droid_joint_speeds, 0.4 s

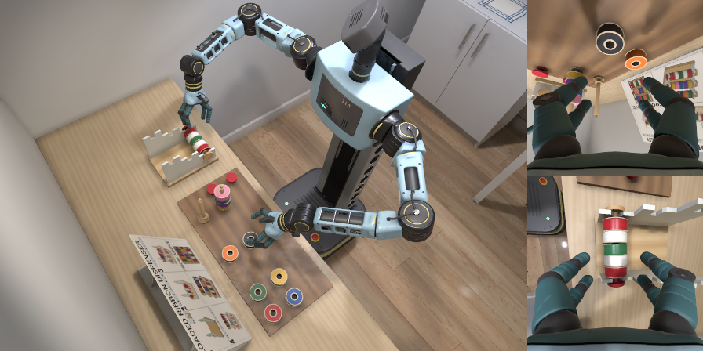R joints 66 86 -73 102 103 -65 9, 470 -377 151, 24 33 -91, 97 0 25, 66, tips 19 -41 131, 19 41 131, -19 41 131, -19 -42 131. L joints 96 56 -113 108 -98 32 99, 547 134 145, 44 -47 -76, 73 68 0, 73, tips 19 44 131, 19 -45 131, -19 -44 131, -19 44 131. Torso joints 692. Base. Camera 860 524 1333, -33 -40 -86, -81 59 4

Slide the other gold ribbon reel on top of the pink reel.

[0.00, 0.00, 0.00, -0.01, 0.00, 0.00, 0.00, 0.40, 0.000, 0.000, 0.000, 0.000, 0.000, 0.000, 0.000, 0.000, 0.000, 0.000, 0.000, 0.000, -0.31, 0.31, 0.06, -0.34, 0.59, -0.15, -0.98, 0.35, 0.000, 0.000, 0.000, 0.000, 0.000, 0.000, 0.000, 0.000, 0.000, 0.000, 0.000, 0.000, 0.000, 0.000, 0.000, 0.000]
